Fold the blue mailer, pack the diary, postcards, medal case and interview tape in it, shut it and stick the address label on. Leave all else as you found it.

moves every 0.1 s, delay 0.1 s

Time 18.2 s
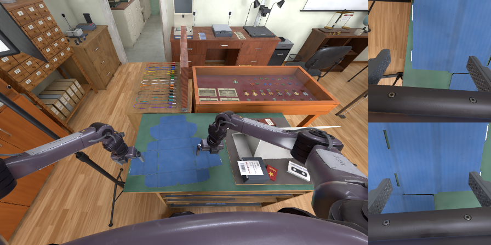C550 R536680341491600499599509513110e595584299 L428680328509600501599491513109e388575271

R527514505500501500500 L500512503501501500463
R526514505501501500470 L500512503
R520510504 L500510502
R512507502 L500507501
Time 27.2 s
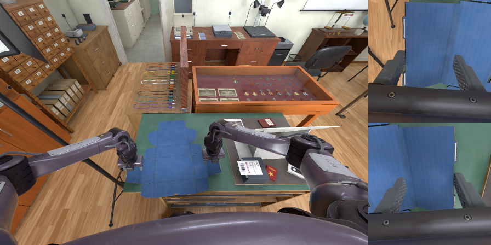C550 R541683332514599501598486510068e592588298 L432683320487599498598514511068e394580276

R472488496499499512500 L526488502501500489500
R483492497499500510500 L515492501501500490500
R495495498499500508500 L505495500501500491500
R509499499499500508500 L491499497501500492500
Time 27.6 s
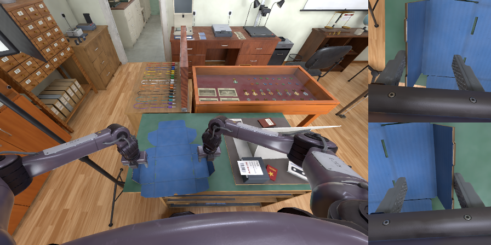C550 R531677331500600500599500511066e594587297 L441677321499600500599501511066e392578274

R520502501500500509500 L480502496502500491500
R524506501500500509500 L477506496502500492500
R524510501499500507485 L477510496501500493485e490495487
R525518502499500505500 L476518497500500495500
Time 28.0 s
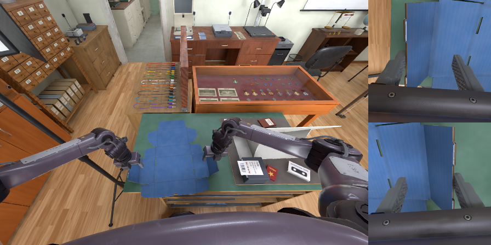C550 R538678331488599499599512511065e604584291 L434678320512599502599488511065e385577266

R523523503500500503500 L476523498500500497500
R514516501 L486516498
R505505500
R501500498 L500500498
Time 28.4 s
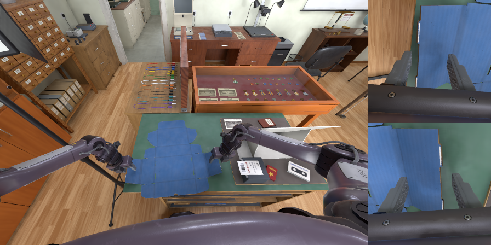C550 R547687333483598498598517511055e607585287 L425686319517598502598482511050e383577262

hold
hold
L500499499
R500499500
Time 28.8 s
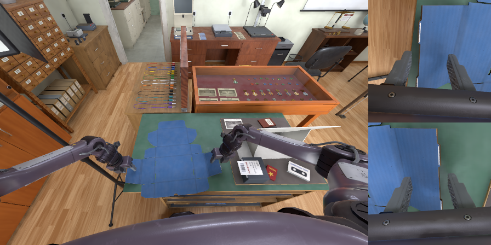C550 R547687333483598498598517511051e607585287 L425687319517598502598483511050e383577262

hold
hold
R496501498501500496494 L506501500500500505494
R491501497501500492490 L511500501500500509490
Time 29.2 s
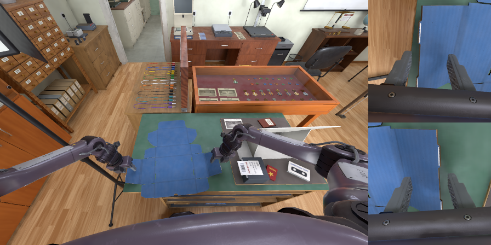C550 R547687333483599498598517511051e607585287 L425687319517598502598483511050e383577262

R487492497501500494500 L514492501499501506500
R486484497500500497485 L515484502500500502486
R480481497 L521482502
R476483496500500501488 L524484500500500500493
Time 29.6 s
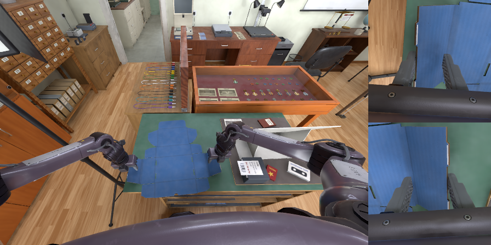C550 R543684332492600499599508511042e603586290 L430683320508600501599491511037e386578266

R470489496 L530489501500500499500
R466496496500500503500e483505512 L534495503500500497500
R468503496499500509500 L532503503500500492500
R473507496498500513500 L527507503501500487500e503506499
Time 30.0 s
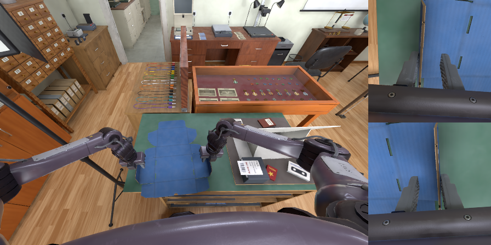C550 R530679331490599499599510511030e598587294 L443679321510599501599490511030e389579271

R485506497499500511500 L516505501502501489500e499502496
R495499498500500507515 L505499499502501493515
R506483499500500501500 L495483497500500498500
R512469502500500498500 L487469499499500502500
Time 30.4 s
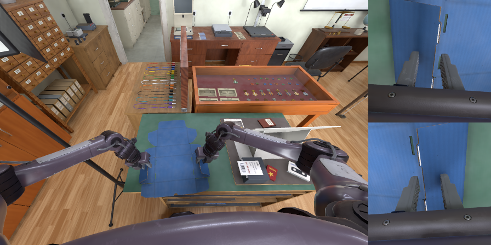C550 R523680329475597497596525511030e600588292 L450680321525597503596475510030e388579268

R513472516501500496500 L484472514500500504500
R509483530501500496500 L485483527500500505500
R505494539500500496500 L488494537499500504500
R502502542500500496500 L490503542499500504500
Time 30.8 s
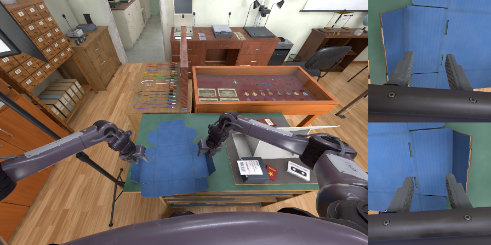C550 R527670337480598498597520511045e599584296 L444670328520598503597480510045e388576272

R499510540500500495500 L492510540500500505500
R498516534501500495500 L495515534500500505500e532502528
R496527520501500496500 L500526520500500504500e532507523
R494535506501500496500 L505535507500500504500
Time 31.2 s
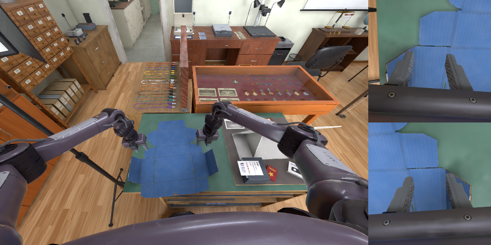C550 R527676355487599498599513511045e582585304 L441676346513599501599487510045e403578284

R495531499501500497500 L506531500501500504500
R497520498501500498500 L504520498
R499509498 L502509498
R499502498
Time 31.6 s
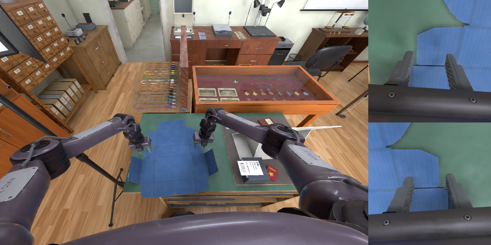C550 R525688356491600499599509511045e576589305 L442688347509600501599491510045e409582287

hold
hold
R500507500 L500508500
R499514501 L499515501
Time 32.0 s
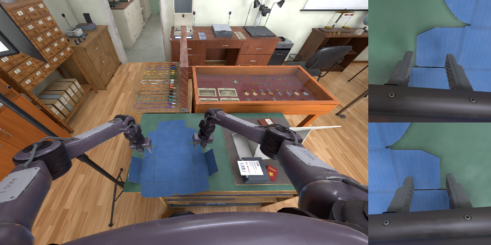C550 R524688356491600499599509511045e576589305 L443688347509600501599491510045e409582287

R499513500 L500513501
R498507499 L501507500
R497502498 L503503498
R495502498 L506502498
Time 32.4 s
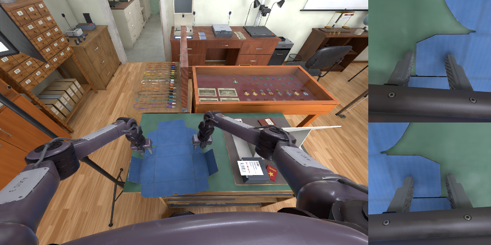C550 R524693357491600499599509511046e572590305 L443693348509600502599491510045e414585288

R492502498 L508502498499500500500
R490501498500500502500 L510501498499500498500
R490496498500500507500 L508496499500500494500
R493489498499500512500 L506489499501500489500
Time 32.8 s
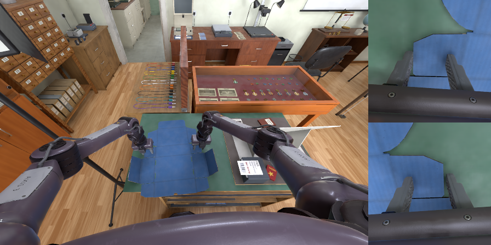C550 R523693357493600499599507511047e570590306 L444693349508600501599492511046e415585289

R493480497499499515500e520496498 L507480499502500485500
R490473497499499517500e521493497 L511473498502500483500
R482469496498500518500 L518469499502500482500
R477469496498500517500 L523469500502500483500
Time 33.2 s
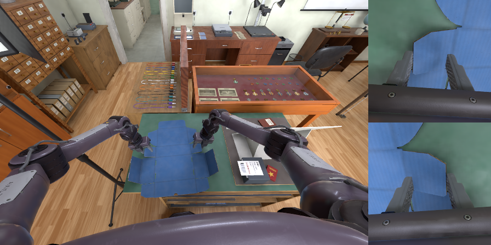C550 R522686357475597497596525510047e580589303 L445686348525597503596474511047e406583284

R481481496499499511500 L519481499501501489500
R492497497 L508497498
R506511498499500503500 L495511497500500497500
R515520499499500504500 L486520497500500497500
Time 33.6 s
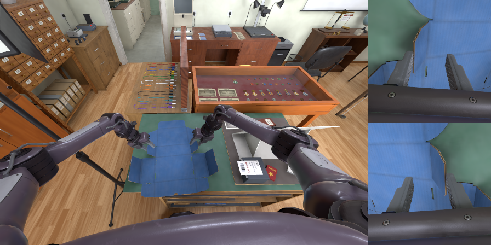C550 R517678357461592496591539510046e584588303 L450678350539592504591461510046e402582282

R515521499 L485521497
R511515499 L489515497
R503509499 L498509498501500499500
R493504497501500500497 L508504498501500499497
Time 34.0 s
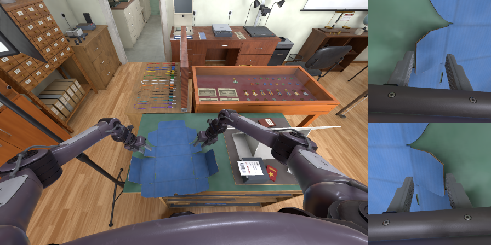C550 R523686357458591495590542510045e584590300 L443686348541591504590458510045e404585281

R488493496 L513493498
R486482497500500500491 L514482500500500500491e498492504
R480478498 L520478501
R473480496500500501494 L527480501500500500486
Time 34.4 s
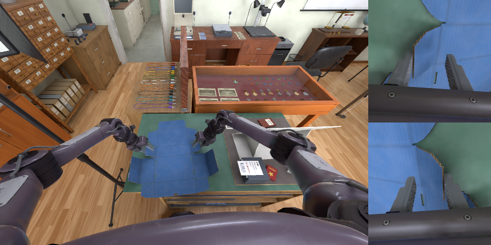C550 R519684356458591496590542510036e584590301 L448684349542591505590458510044e403584281

R470488496500500502500 L530488501500500499500
R471495496500500502500 L529495502500500498500
R482498497 L519498501
R494499498
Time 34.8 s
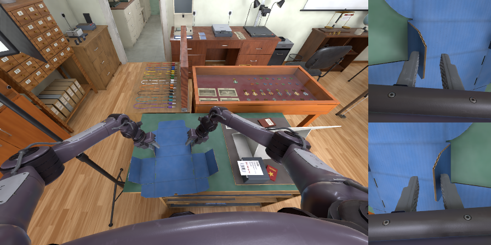C550 R506678355457590495589544510031e580591302 L460678350543590505590457510030e406584283

hold
hold
hold
hold
R487507497499500508500 L514507500501500492500
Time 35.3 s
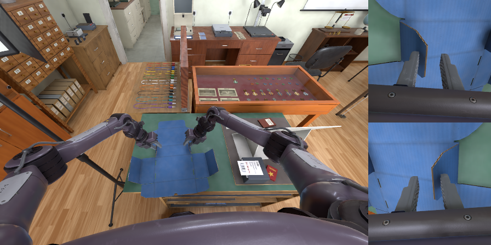C550 R505678355456590495589544510031e579591302 L462678350544590505589456510030e406584284

R475515496498500516500 L526515501502500484500
R477520496498500516500 L524521501502500484500
R485521498499500513500 L515521501501500487500
R492516498500500507500 L508515499501500493500
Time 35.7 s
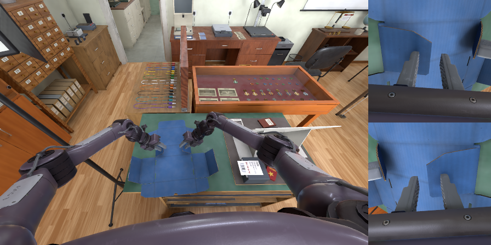C550 R497684354441581493580559509031e573595301 L470684351559581506580441509030e412589284

R498506498 L503506499
R505491498501500495500e507494503 L497491498500500505500
R512479499501500489500e519489504 L489478497499500511500
R524475502502500484500e520485506 L476474497498500516500
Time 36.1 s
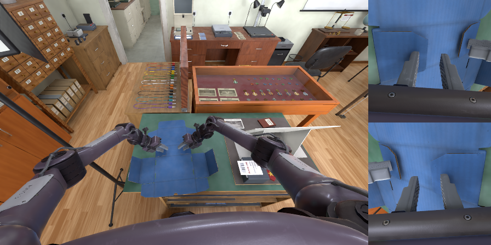C550 R496686354439579493578562509030e571596301 L471686351561579507578438508030e414591284

R532478502502500482505e515483507 L468479495498500518505
R533483501501500488500 L468484494499500512500
R531488500501498495540 L472487494
R533489492504489496540 L482484491501500504500
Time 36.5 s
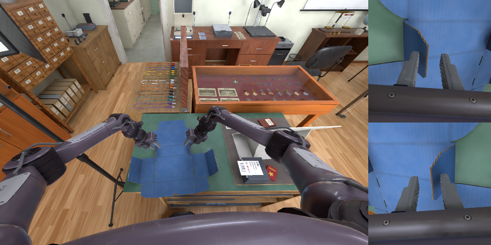C550 R508677355457590496590543510030e581589302 L459677350542590505590457510030e404583282

R534488483508479494540 L493480487502499507500e483488492
R529491474510474492500 L505484484503499508500
R521495467511474491500 L515491483503499508500
R507500463511474491500 L521498484502499507500
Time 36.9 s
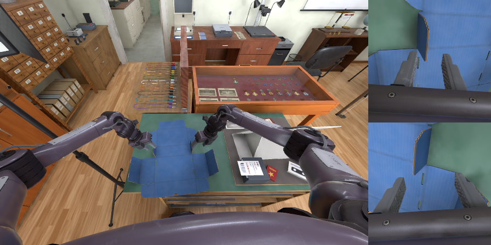C550 R522673349467594495587532538070e593585299 L455670345534594508593465509035e397579278

R495504461510474491500 L523502487503500507540
R489506461510474491500 L523505488503500508540
R487506459510474492500 L524505488503499508540
R486505458510474492500e493503503 L523507489503499508537
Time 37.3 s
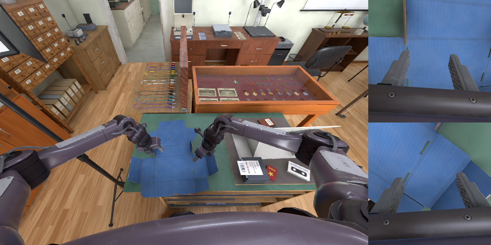C550 R521675330483598502563509577075e597585297 L466671339521597513597478509070e401582280

R485505457510474491500e489505506 L522510489503499508500
R483507458510475491500e483510506 L518516491503499508500
R480511458510475492500e477514505 L514521495503499508500
R474516463510474492500e467517507 L510524497502499508500
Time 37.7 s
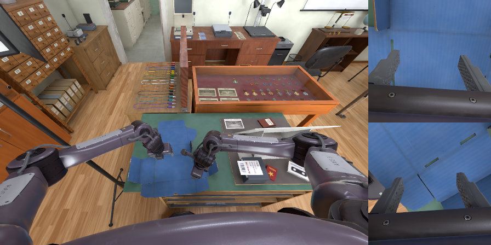C550 R515677314492599512532492594075e593587298 L474676335510598517599488510091e407586284

R470520469510475492500e459519507 L507523498502499507500
R474517477508481493500e464516504 L505518499502500505500
R483511485505488496500e476509502 L503511499502500504500
R492505492502494498500 L502504499
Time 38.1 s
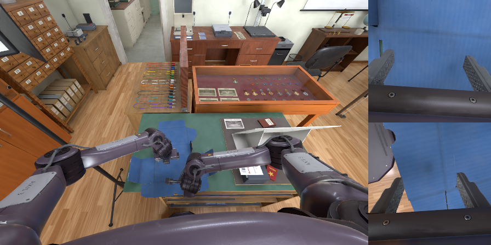C550 R503685299497597525493475597075e576595301 L478687335499598520599499511100e418590286

L500501498
hold
hold
R500507500 L501508499
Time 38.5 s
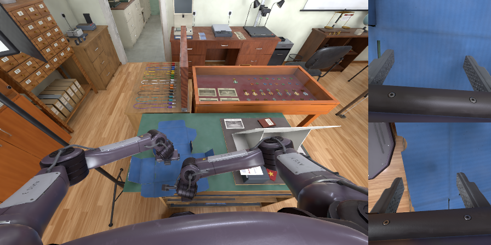C550 R502686298497597526489474596075e574595301 L478687335498598521599500511100e418590286

R500515500 L501516499
R500517499 L501515499
R500515499 L501510499e506500502
R500509501 L500507499e504499502
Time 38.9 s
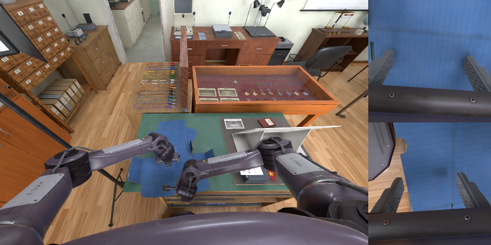C550 R502691299498597526490474596075e574596300 L478692335498598520599500511100e420592286

R500503504 L500509499
R500500506
R500499506501500500497
R500493504503500501500
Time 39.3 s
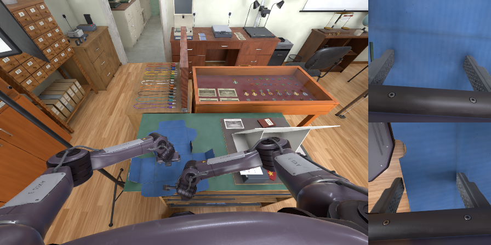C550 R502694301497597526490474596075e573596302 L479693336498598521599500511100e421592288

R500487502505500501500
R500482502507501502500
R501479503508501504500
R500477508506500508500e516478511
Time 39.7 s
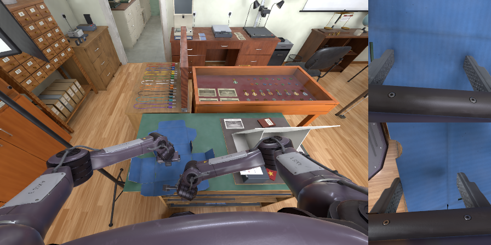C550 R502688302495594534491466594076e576594303 L479693336498598521599500511100e421592288

R500476514503500513500
R499478522501501516465
R498482528501501518460
R496490531503502519470
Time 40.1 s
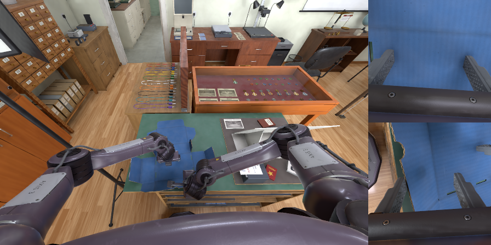C550 R501679308477590537498462592053e587579307 L478693337497598521599500511099e421592288

R497498532505503518500e522494491
R498506533510504512500e514514485
R499513531514505506500e499522489
R500517523513505503500e490523492
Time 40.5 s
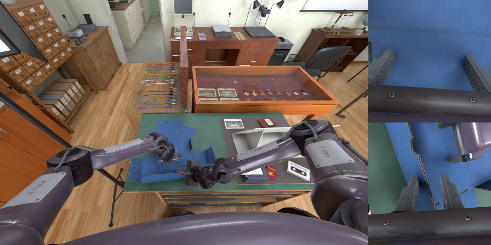C550 R500679321460579547511454588031e592582303 L478693336498598521599500511099e420592288

R500517516511505501500e489524491
R500515510508504500500e490520492
R501516510505502500500e491517494
R501518510503501499500e494514494
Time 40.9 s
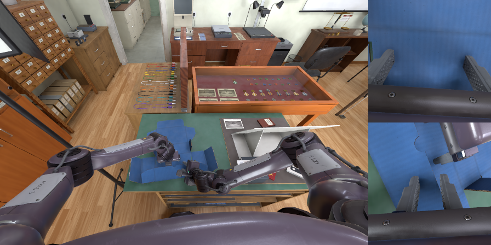C550 R499683326461571559518443580029e589588301 L478693338497598522599500512099e421592289

R501518510e495513494
R501518509
hold
hold
